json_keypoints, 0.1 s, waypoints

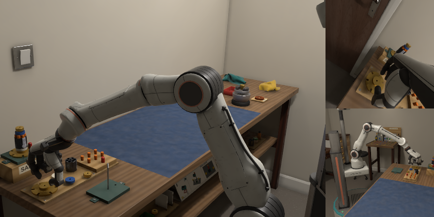R 656 -370 38, 2 -1 -100, 77 -64 2, 27, tips 23 33 155, 23 100 156, 9 62 106, -15 57 94, -30 56 85. Base. Camera 380 789 703, -9 -94 -33, -100 8 3
{"arm": {"points": [653.2, -368.9, 157.5, 637.6, -355.5, 37.0, 673.5, -385.3, 38.1], "thumb": [23.3, 33.1, 154.6], "index": [23.5, 100.2, 156.3], "middle": [8.7, 61.9, 105.7], "ring": [-14.5, 56.8, 93.9], "little": [-30.1, 55.7, 84.7]}, "base": [0.0, 0.0, 0.000]}

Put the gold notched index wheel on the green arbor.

{"arm": {"points": [653.6, -369.4, 149.4, 638.0, -355.8, 28.9, 674.2, -385.9, 30.0], "thumb": [23.4, 33.1, 154.5], "index": [23.5, 100.3, 156.4], "middle": [8.4, 61.9, 105.3], "ring": [-14.7, 56.8, 94.8], "little": [-29.7, 55.3, 85.3]}, "base": [-0.2, 0.2, 0.000]}
